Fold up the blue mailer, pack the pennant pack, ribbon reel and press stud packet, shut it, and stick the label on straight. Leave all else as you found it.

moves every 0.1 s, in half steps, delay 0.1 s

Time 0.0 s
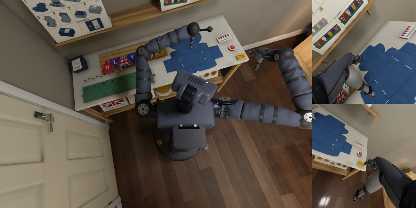C570 R636706388500600500501500600096t515488623i521606624m504606625r487607622l472604602e646663285 L538705439500600500499500400096t515512623i521394624m504394625r487393622l472396602e462670389

hold
R500496500 L500496500
R500486500e500488500 L500486500e500486500
R500474500e500472500 L499474498e500474500
R499462498e500462500 L499462498e500464500
R499454498e500460500 L499454498e502458499
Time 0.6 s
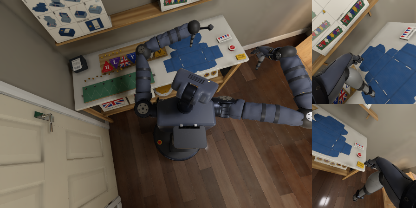C570 R636701388500600500501500600096t515488623i521606624m504606625r487607622l472604602e646661285 L538701439500600500499500400096t515512623i521394624m504394625r487393622l472396602e462667389

R500450500e501460502 L500450500e502454499
R500452500e501458502 L500452500e502456499
R500458500e500458500 L500458500e500458500
R500460500e500458500 L500460500e500458500
R498458501e500458500 L498460501e500458500
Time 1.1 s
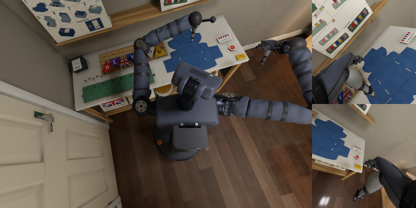C570 R636689388500600500501500600096t515488623i521606624m504606625r487607622l472604602e646649285 L538688439500600500499500400096t515512623i521394624m504394625r487393622l472396602e462655389

R498458501e500458500 L500458500e500460500
R500460500e500460500 L500458500e500460500
R500460500e499460498 L500460500e500460500
R499462498e500462500 L500462500e500462500
R499462498e500462500 L500462500e498462501
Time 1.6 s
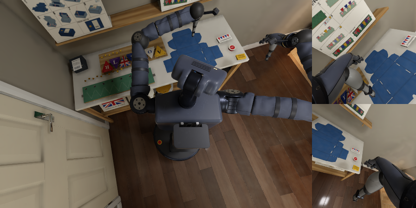C570 R636677388500600500501500600096t515488623i521606624m504606625r487607622l472604602e646638285 L538676439500600500499500400096t515512623i521394624m504394625r487393622l472396602e462643388

R500460500e500460500 L500460500e498460501
R500458500e500458500 L497458499e498458501
R500462500e500458500 L497464499e498460501
R500474500e499460498 L500474500e498466501
R500486500e499476498 L500486500
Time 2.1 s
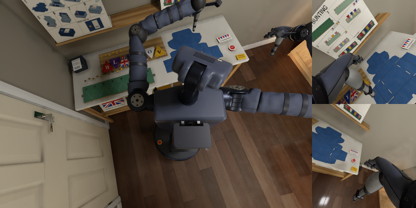C570 R636667388500600500501500600096t515488623i521606624m504606625r487607622l472604602e646627285 L538666439500600500499500400096t515512623i521394624m504394625r487393622l472396602e462632389

hold
L500500500
hold
hold
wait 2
L505504497497500495500
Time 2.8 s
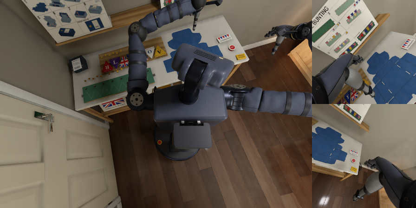C570 R636666388500600500501500600096t515488623i521606624m504606625r487607622l472604602e646624285 L538665439500600500499500400096t515512623i521394624m504394625r487393622l472396602e462630389

L513510491494500487500
L521514488490500478500e488510503
L529518482485498471500e485512503
L535520474478496464500e482520505
L542520466472494456500e475526505
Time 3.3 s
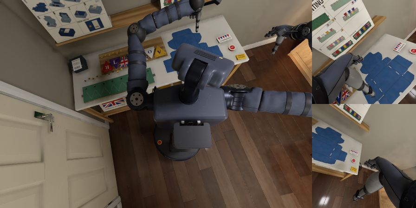C570 R636666388500600500501500600096t515488623i521606624m504606625r487607622l472604602e646624285 L543668436515599492499492400096t515512623i521394624m504394625r487393622l472396602e460632389

L547514463467492448500e473532506
L550506456459488441500e467536505
L549494452450484435500e465542505
L545480452441480431500e465550505
L540462456432476428500e460552501
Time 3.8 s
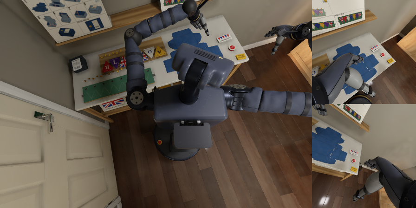C570 R636666388500600500501500600096t515488623i521606624m504606625r487607622l472604602e646624285 L558670424562571466496459409096t515512623i521394624m504394625r487393622l472396602e452641391

L528448464423472426500e457552498
L514436478415468425500e452556494
L497428495405466424500e453558491
L476426514398466425500e449560486
L453432534389466426500e449564482
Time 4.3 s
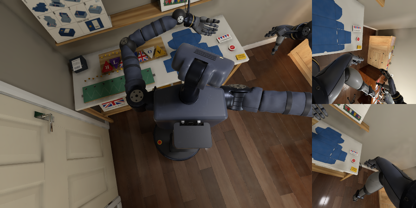C570 R636666388500600500501500600096t515488623i521606624m504606625r487607622l472604602e646623285 L566652417594485468471415455096t515512623i521394624m504394625r487393622l472396602e441655390

L433444555384466426500e451564478
L416466572380466427500e450560473
L398494582377468426500
L388524584377468426500
L381554581380468427500
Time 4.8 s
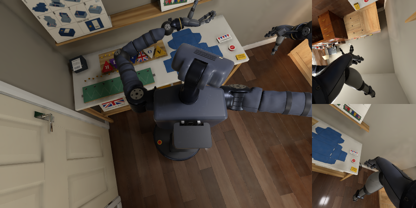C570 R636666388500600500501500600096t515488623i521606624m504606625r487607622l472604602e646624285 L546638436558436550419446524096t515512623i521394624m504394625r487393622l472396602e427671384

L380582569381466429500
L381608552384466429500e458548456
L386624532391462432500e460542455
L393636510397460437500e461536454
L401640486400458442500e464530454
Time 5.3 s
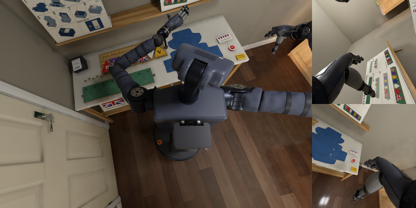C570 R636666388500600500501500600096t515488623i521606624m504606625r487607622l472604602e646624285 L511665454507507599406534504096t515512623i521394624m504394625r487393622l472396602e415684372

L409640465406456448500e464524454
L418632447414454455500e468520457
L426622434421454462500e472516459
L435608426428454469500e472510463
L443594420435456476500
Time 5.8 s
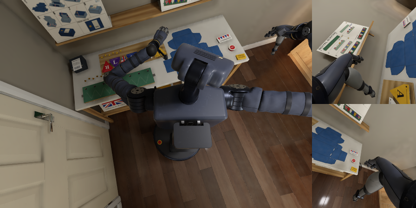C570 R636666388500600500501500600096t515488623i521606624m504606625r487607622l472604602e646624285 L487705442494581559442545432096t515512623i521394624m504394625r487393622l472396602e405690360

L450580420442460482500
L457564423449464486500
L463550428457470490500
L470540438465474495500
L475530449472478498500
